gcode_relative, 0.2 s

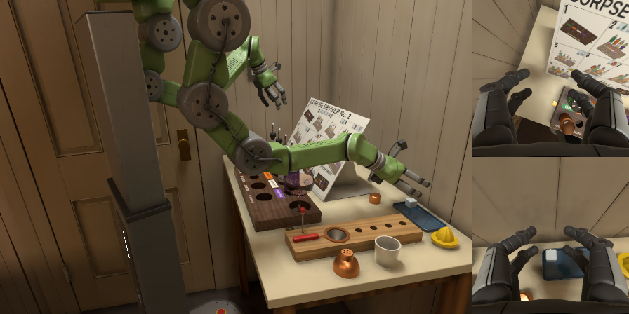R 616 -364 80, 75 -36 -56, -43 -90 0, 42, tips 19 -29 147, 18 29 147, -18 29 147, -18 -29 147. L 531 200 266, 42 -2 -91, -5 -100 0, 65, tips 18 40 147, 18 -41 147, -18 -40 147, -18 40 147. Base. Camera -242 -812 529, 45 81 -36, 86 -51 -7

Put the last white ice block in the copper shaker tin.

T1 G91 G1 X0.2 Y-0.1 Z-0.3
T2 G91 G1 X0.0 Y0.0 Z0.0 A0.0 B0.0 C0.0 S64.7
